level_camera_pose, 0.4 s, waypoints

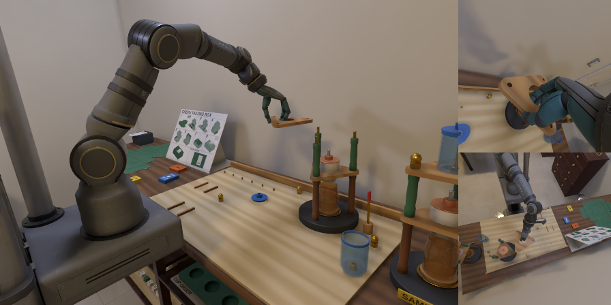R 134 179 892, -1 100 0, 100 1 -7, 22, tips 13 21 104, 18 55 105, 4 57 105. Base. Camera 492, -2 30 95, 100 8 0
R534545473499600500600501493022t500500500i500500500m500500500 B500500500

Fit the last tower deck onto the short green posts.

R555542454500600499596500473007t502512497i500492498m500496499
